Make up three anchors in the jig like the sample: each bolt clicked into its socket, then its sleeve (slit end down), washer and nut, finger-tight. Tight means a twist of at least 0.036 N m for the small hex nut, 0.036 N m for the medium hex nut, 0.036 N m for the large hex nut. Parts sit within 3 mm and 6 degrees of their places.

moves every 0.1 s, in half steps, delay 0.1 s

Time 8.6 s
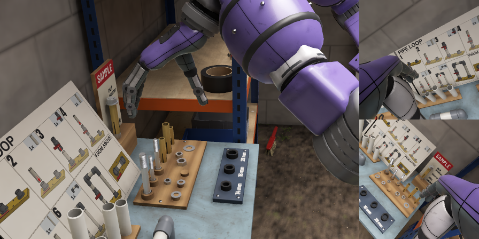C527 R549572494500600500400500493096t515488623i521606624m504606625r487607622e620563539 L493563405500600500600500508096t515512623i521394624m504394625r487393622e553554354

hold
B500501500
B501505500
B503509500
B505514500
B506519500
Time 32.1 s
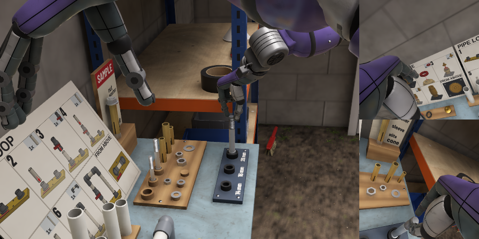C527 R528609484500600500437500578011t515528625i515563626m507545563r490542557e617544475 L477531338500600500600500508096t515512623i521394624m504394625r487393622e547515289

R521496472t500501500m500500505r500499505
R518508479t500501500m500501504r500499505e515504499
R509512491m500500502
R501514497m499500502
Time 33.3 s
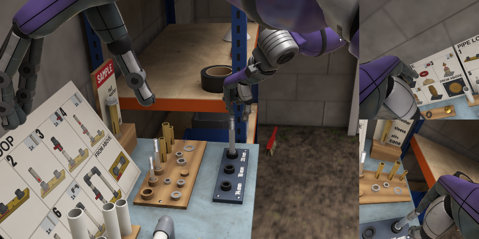C527 R531607479500600500438500578016t515525624i515569625m507544574r490541566e619544475 L477531338500600500600500508096t515512623i521394624m504394625r487393622e547515289

R418494483
R406502483
R401508481
R399510482
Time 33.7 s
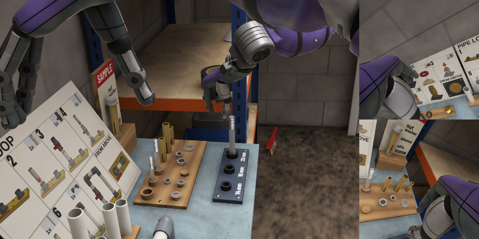C527 R516605476500600500437500578016t515525624i515569626m507544574r490541566e605548476 L477531338500600500600500508096t515512623i521394624m504394625r487393622e547515289

R401512481
R404514482
R403516480e408522469
R406516483e414520463
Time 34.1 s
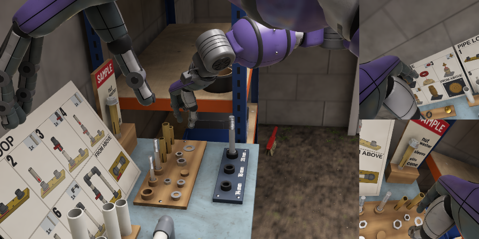C527 R495608472501600499437501578016t515525624i515569626m507544574r490541566e584555472 L478531338500600500600500508096t515512623i521394624m504394625r487393622e547515289

R425510488e432514467
R448510492
R473506497
hold
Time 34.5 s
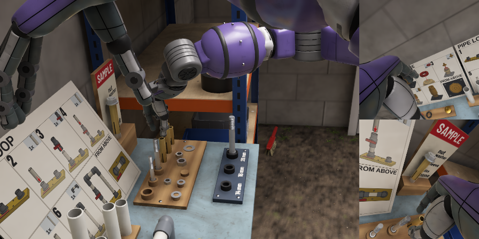C527 R480610470501600500438501578016t515525624i515569626m507544574r490541566e569558465 L477531338500600500600500508096t515512623i521394624m504394625r487393622e547515289

hold
hold
R500500500
R500502500
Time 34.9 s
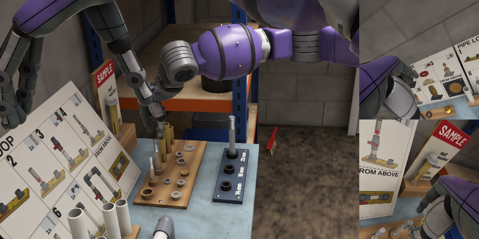C527 R478611469500600500437500578016t515525624i515569626m507544574r490541566e569558465 L478531338500600500600500508096t515512623i521394624m504394625r487393622e547515289

R500516500
R500534500t500503500i500495500
R498542501t500505500i501493500
R498538501t500505500i501493500
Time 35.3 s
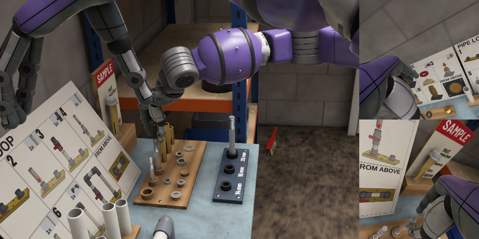C527 R478615469500600500437500578014t515526624i515566626m507544574r490541566e568559465 L478531338500600500600500508096t515512623i521394624m504394625r487393622e547515289

R500524500t500505500i501492500
Rt499504500i500493500
Rt500505500i501493500
Rt500505500i501492499
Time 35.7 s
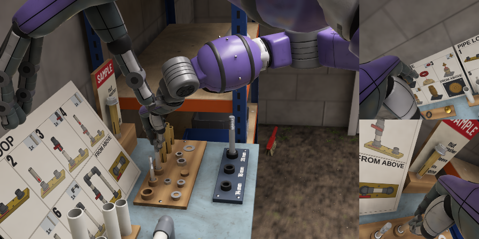C527 R478619469500600500438500578003t515532625i516557626m506544574r490541566e568561464 L477531338500600500600500508096t515512623i521394624m504394625r487393622e547515289

Rt500502499i500495498
Rt501506498i501492497m500500499r500500499
Rt501511496i502489495m500500497r500500497
Rt502516495
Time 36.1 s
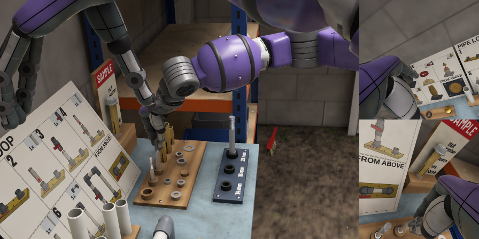C527 R478619469500600500437500578003t515530625i516552626m506544573r490541565e568561464 L477531338500600500600500508096t515512623i521394624m504394625r487393622e547515289

Rm500500497r500500497
Rt502513496i502489496m500500497r500500497
R500496500t501511497m500500497
R500478500m500500497r500500497
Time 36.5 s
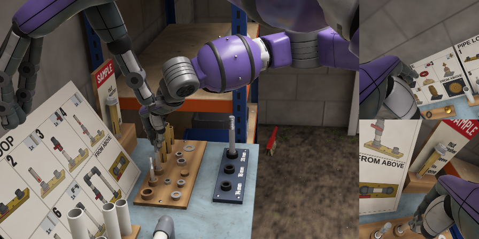C527 R478619470500600500438500578001t515534624i516555626m506544569r490541561e568561464 L477531338500600500600500508096t515512623i521394624m504394625r487393622e547515289

R504460498
R521456497m500500497r500501497
R546464497
R574476498m500500497
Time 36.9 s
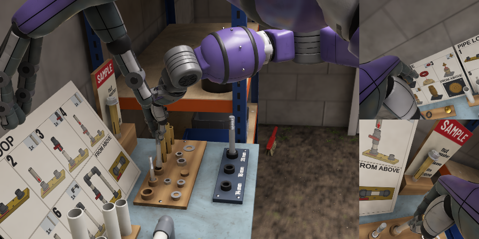C527 R481612469500600500437500578001t515533624i517555626m507544566r490541558e570559466 L477531338500600500600500508096t515512623i521394624m504394625r487393622e547515289

R598486496r500501499
R611496494
R613502493m500501499r499501499
R613510493
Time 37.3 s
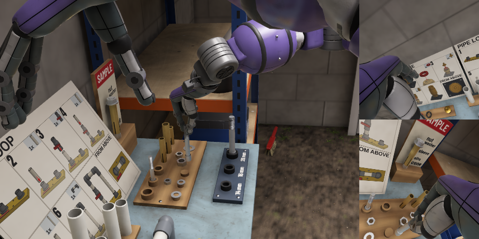C527 R501610468499600501437499578001t515533624i517555626m507544564r490542556e586554473 L478531338500600500600500508096t515512623i521394624m504394625r487393622e547515289

R606514494
R584518495
R562520496
R533514498
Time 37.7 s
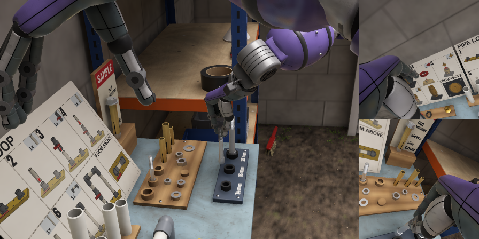C527 R520612467499600500437499578001t515533624i517555626m507545563r489543556e603548476 L478531338500600500600500508096t515512623i521394624m504394625r487393622e547515289

hold
hold
hold
hold
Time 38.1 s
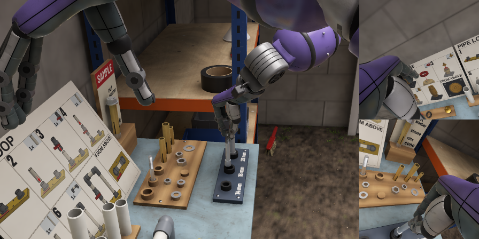C527 R523614467500600500437500578001t515533624i517555626m507545563r489543556e607546476 L477531338500600500600500508096t515512623i521394624m504394625r487393622e547515289

hold
R500500500
R503504501
R503508501
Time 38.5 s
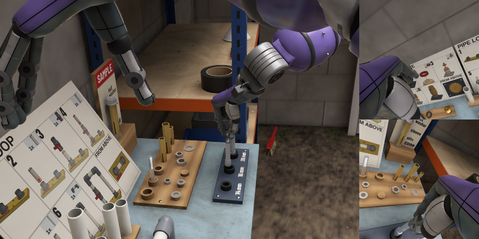C527 R523614467500600500437500578001t515533624i517555626m507545563r489543556e607546476 L477531338500600500600500508096t515512623i521394624m504394625r487393622e547515289

R502510499t502512496
R500510500
R500512500
R500512500
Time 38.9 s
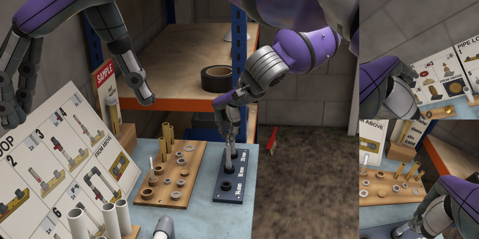C527 R523616467500600500438500578001t515534624i517555626m507545563r489543556e606547476 L477531338500600500600500508096t515512623i521394624m504394625r487393622e547515289

R502512499
R500508500
hold
hold
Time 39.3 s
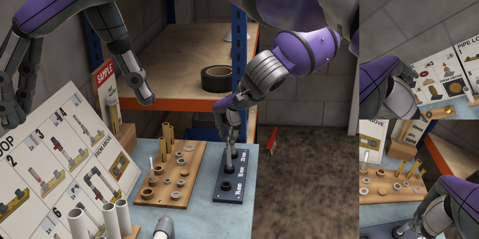C527 R523618467500600500438500578001t515534624i517555626m507545563r489543556e606547476 L477531338500600500600500508096t515512623i521394624m504394625r487393622e547515289

hold
R500500500t501506499i500494498
R500502500t500499500i500499500
R500500500i500501500
R502496499t500499500i500502500
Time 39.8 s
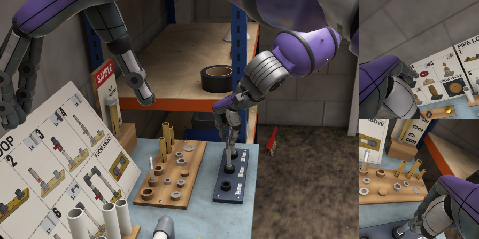C527 R523618467500600500437500578003t515532624i516556626m507545563r489543556e606547476 L477531338500600500600500508096t515512623i521394624m504394625r487393622e547515289

R502486499t500499500i500502500e507506501
R502476499t500498500i500503500
R504470495t500492500i499510499m500498503r500499504
R509472491t500494500i499509499m500499504r501498506
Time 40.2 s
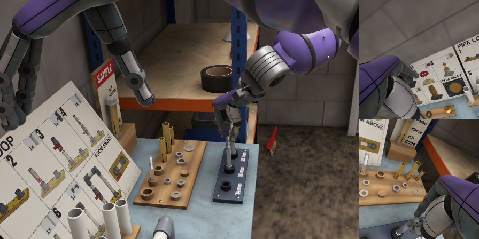C527 R524615467500600500437500578006t515530624i516559626m507545563r489543556e607548476 L477531338500600500600500508096t515512623i521394624m504394625r487393622e547516289

R514482481t500497500m500499508r501497507
R520494473t500501500r500499505
R516506480t500502500m500501504r500500504
R507512492m500500502
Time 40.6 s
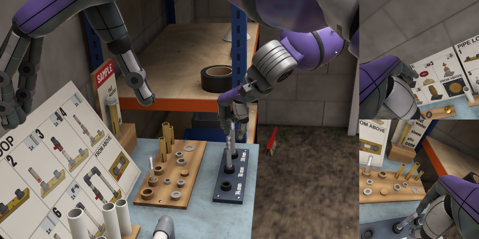C527 R527612462500600500437500578014t515526624i515567625m507543571r490540564e609547476 L477531338500600500600500508096t515512623i521394624m504394625r487393622e547515289

R502514499m500500502
R500514500r500500501
Ri499500500m499500502
hold
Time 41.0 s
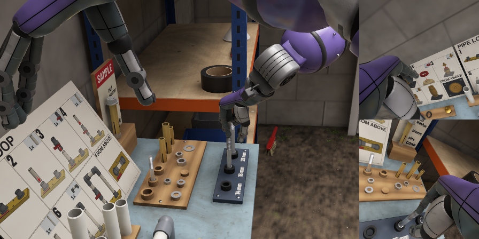C527 R527613462499600501438499578012t515527624i515566625m507543573r490540566e609547476 L478531338500600500600500508096t515512623i521394624m504394625r487393622e547515289

Rm500500501
hold
R502508499t500499500i500502501
R497494499
R487480498
R455476497
